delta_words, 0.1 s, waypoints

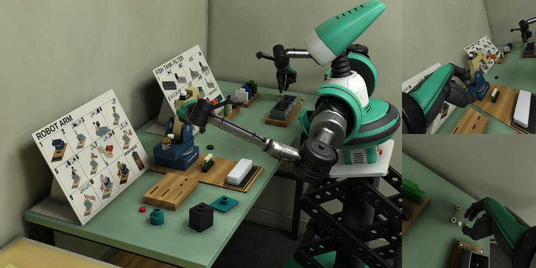R 387 846 2386, 1 100 1, 51 -1 86, 20, tips 15 29 125, 24 64 125, 7 65 125, -10 40 66, -22 39 59. L 5 678 1570, 13 85 51, 41 42 -81, 27, tips 14 -26 125, 24 -68 125, 7 -68 126, -10 -40 66, -22 -39 59. Base. Camera 910, 1 41 91, 100 -2 0

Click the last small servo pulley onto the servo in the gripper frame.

R right 5 down 25 away 6 cw 1 close 1t500500499i500499500r500500500l500500500 L left 1 tipnear 1 open 1t500500500m500500500r500499500l500500500 B500500500
